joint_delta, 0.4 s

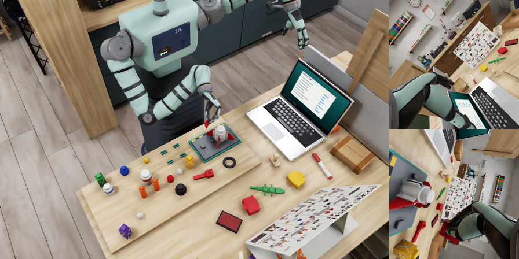R joints 40 7 -57 116 31 -150 65, 413 -38 181, 44 -68 -59, 86 50 7, 0, tips 14 35 104, 17 45 106, 5 45 105. L joints 84 95 -47 110 123 -101 71, 438 340 440, 0 0 -100, -100 0 0, 81, tips 13 10 103, 18 -89 104, 3 -90 105. Torso joints 351. Base. Camera 1097 -550 1254, -51 32 -80, 56 83 -2

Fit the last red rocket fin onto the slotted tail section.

R597503310430462621507501t504533479i498475486m499488494 L500500500500500501499500 B500500500
